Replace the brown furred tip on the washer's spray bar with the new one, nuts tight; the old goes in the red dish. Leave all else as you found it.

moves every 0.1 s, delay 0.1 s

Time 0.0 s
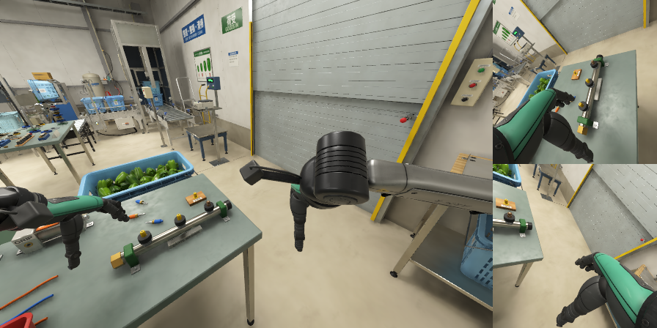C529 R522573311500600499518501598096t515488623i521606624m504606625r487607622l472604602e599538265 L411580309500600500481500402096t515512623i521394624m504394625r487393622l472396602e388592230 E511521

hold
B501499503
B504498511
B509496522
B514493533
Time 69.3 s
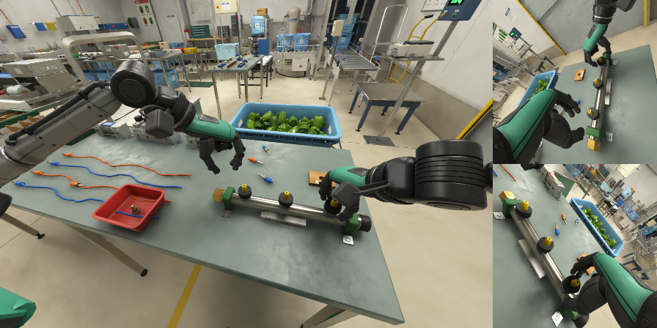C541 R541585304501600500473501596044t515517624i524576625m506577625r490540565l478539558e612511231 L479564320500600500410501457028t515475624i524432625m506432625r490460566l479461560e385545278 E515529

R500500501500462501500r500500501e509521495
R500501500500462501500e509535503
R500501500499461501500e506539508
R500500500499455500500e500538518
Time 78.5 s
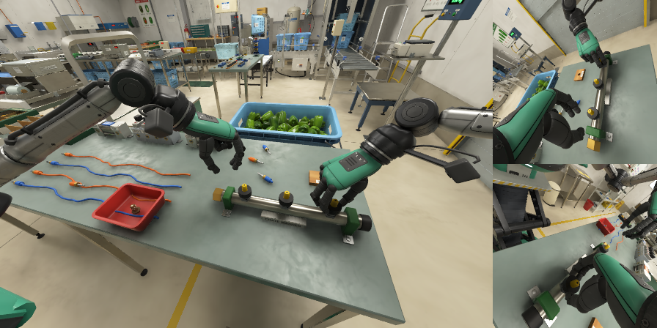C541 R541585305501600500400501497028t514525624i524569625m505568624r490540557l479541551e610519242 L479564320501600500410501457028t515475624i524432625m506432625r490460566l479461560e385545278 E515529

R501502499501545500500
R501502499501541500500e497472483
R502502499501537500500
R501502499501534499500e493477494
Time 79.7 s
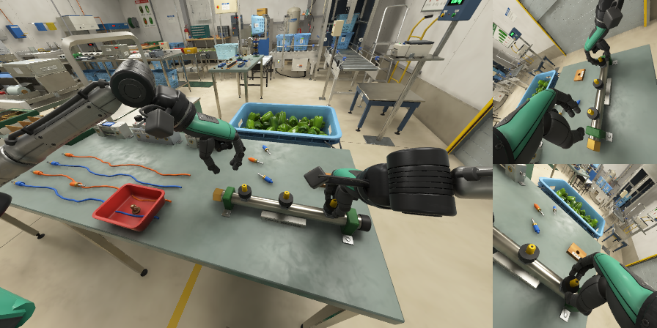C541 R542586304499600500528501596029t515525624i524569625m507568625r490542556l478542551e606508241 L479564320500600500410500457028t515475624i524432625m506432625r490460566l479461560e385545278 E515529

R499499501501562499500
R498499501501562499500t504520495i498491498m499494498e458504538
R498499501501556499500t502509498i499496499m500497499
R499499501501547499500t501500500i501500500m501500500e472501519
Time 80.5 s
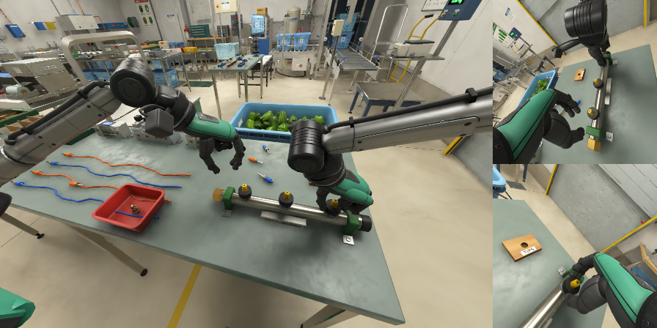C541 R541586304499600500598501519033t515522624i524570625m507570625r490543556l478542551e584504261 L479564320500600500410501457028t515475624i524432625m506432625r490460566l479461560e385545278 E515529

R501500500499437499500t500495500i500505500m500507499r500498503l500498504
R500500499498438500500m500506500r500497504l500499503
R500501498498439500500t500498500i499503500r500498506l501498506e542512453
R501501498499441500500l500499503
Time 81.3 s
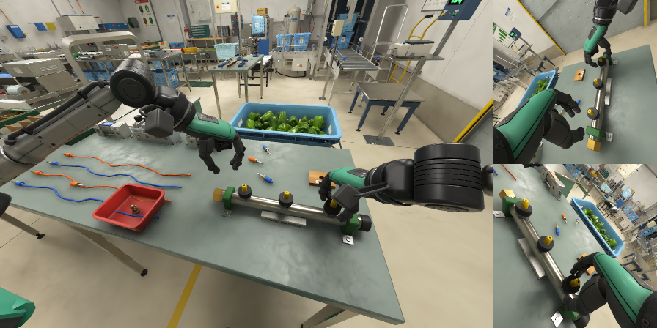C541 R541586304501600500472500596045t515517624i523576625m507577625r490540563l478540556e612510231 L479564320500600500410501457028t515475624i524432625m506432625r490460566l479461560e385545278 E515529

R500500500499463501500r500500502l500500502e509523496
R500500500499463501500e510533501
R500501500499462501500e506536506
R499500500499457500500l501500501e501538516
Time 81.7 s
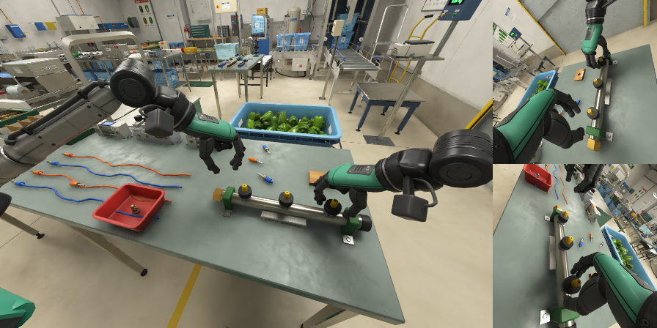C541 R541586304500600500427500568044t515517624i523576625m507577625r490540565l478540559e615519229 L479564320500600500410501457028t515475624i524432625m506432625r490460566l479461560e385545278 E515529

R499500499499450500500
R500501499499444501500
R500498501500440501500
R499499501499438500500
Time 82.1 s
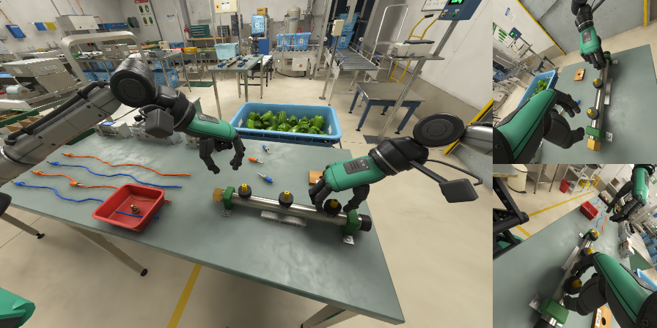C541 R542586305500600500400500507044t515518624i523576625m507577625r490540566l479539560e613530238 L479564320500600500410501457028t515475624i524432625m506432625r490460566l479461560e385545278 E515529

R499499501499437500500
R499499500499437499500e461495544
R499499500499437499500
R500498501500438498500e461489533
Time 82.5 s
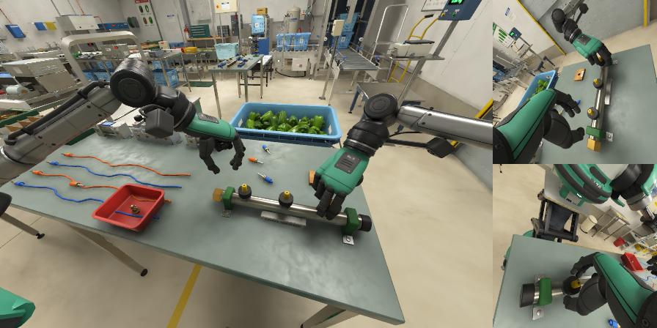C541 R541586305499600500432499427044t515518624i523576625m507577625r490540566l479540560e600533257 L479564320500600500410500457028t515475624i524432625m506432625r490460566l479461560e385545278 E515529

R500499501500438498500e463475525
R500497501500442498500t500505500i500495500m499494500e466464518
R501497501500450498500t500511500i500489500m499489500e474468510
R501499500500465498500t500505500i500494500m500494500
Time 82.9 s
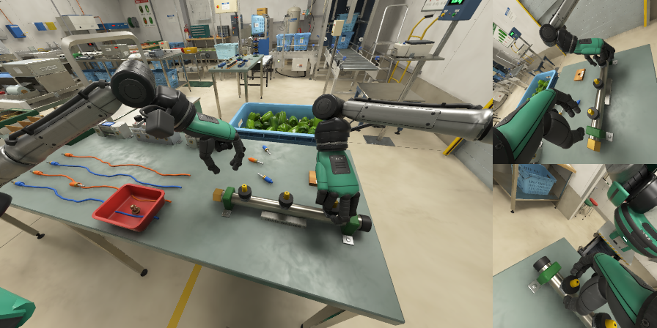C541 R541586305498600500513500401042t515518624i523576625m507576625r490540566l479540560e585524267 L479564320500600500410500457028t515475624i524432625m506432625r490460566l479461560e385545278 E515529

Rt501506499m500498499l500500499
R501500501500496499500t501512497i499495498m500497498r500500497l500500497
Rt502520495i499491498m500493497
Rm500492497r500500497
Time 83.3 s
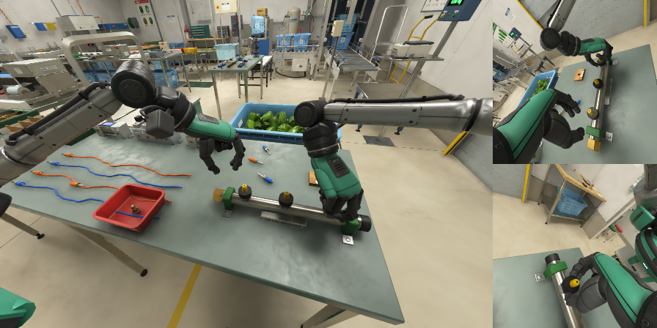C541 R541587305499600500543500410031t515524624i523571625m506570625r490540565l479540559e582521269 L479564320500600500410500457028t515475624i524432625m506432625r490460566l479461560e385545278 E515529

R501499500501511500500t503526491i499486496m500487495r500500497l501500498
R502500500501531500500t503529489i498484495m499486495l501501498e509503496
R502500500501546500500t504532488i498481495m499483494r500500497l501501498
R501500499501551500500i498482495r500500497l500500498e521504488
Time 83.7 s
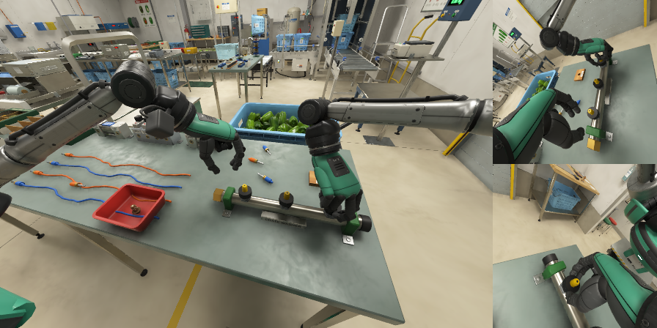C541 R541586305500600500525500403028t514526624i524570625m506569624r490540561l479540556e583521268 L479564320500600500410501457028t515475624i524432625m506432625r490460566l479461560e385545278 E515529

R501500499501552500500l500500498
R501501499501552501500t506533487r500501497l500500498e530502478
R501501499501552501500
R501501499501552501500l500501498e533496468
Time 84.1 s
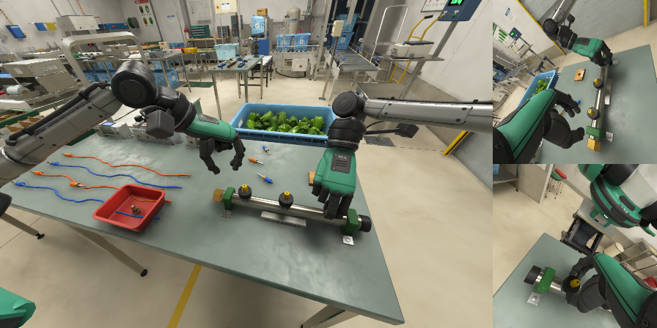C541 R541586305500600500454501411028t513526624i524569625m506568624r490540558l479540553e593523262 L479564320500600500410501457028t515475624i524432625m506432625r490460566l479461560e385545278 E515529

R501502498501553500500
R501502498501553500500r499501499
R501502498501552501500e526494462
R501502498501552501500
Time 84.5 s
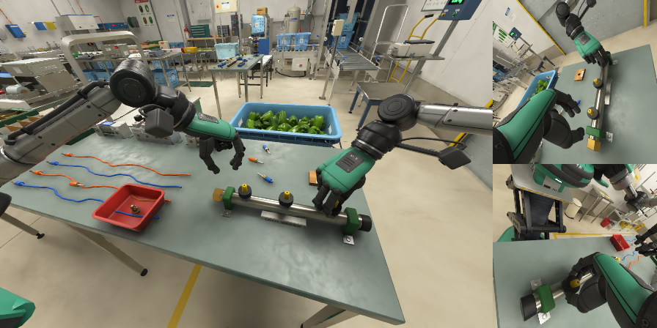C541 R542586305501600500403501476028t514526624i524569625m506568624r490542557l478541551e608520244 L479564320500600500410501457028t515475624i524432625m506432625r490460566l479461560e385545278 E515529

R501502498501552500500t506533487m500485495r500502499
R501502498501550500500e510481468
R501502498501546500500
R500502499501539500500
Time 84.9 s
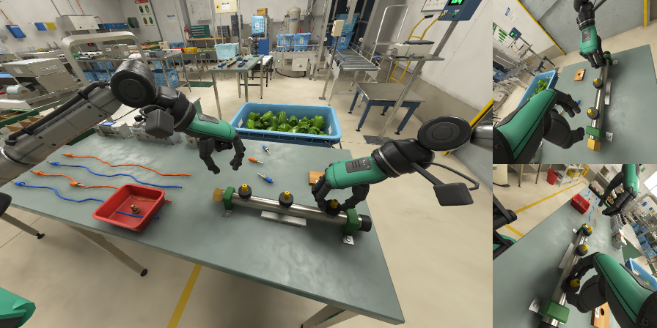C541 R542586305500600500408500538028t514526624i524569625m506569625r490543556l478541551e613516234 L479564320500600500410501457028t515475624i524432625m506432625r490460566l479461560e385545278 E515529

R501502499501534500500
R501501499501532500500e492477495
R500502499500533499500e497493500
R500502499500534499500t505531488e503509504
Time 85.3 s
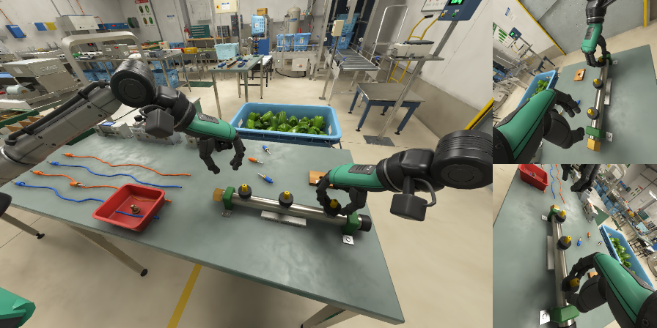C541 R542586305499600500438499579028t515526624i524570625m506569625r490543556l478541551e611506229 L479564320500600500410501457028t515475624i524432625m506432625r490460566l479461560e385545278 E515529

R500501500501534500500e505518508
R499501500502532500500e502518513
R499500500501531500500
R499500501501530500500t503532488i497483495m499487495
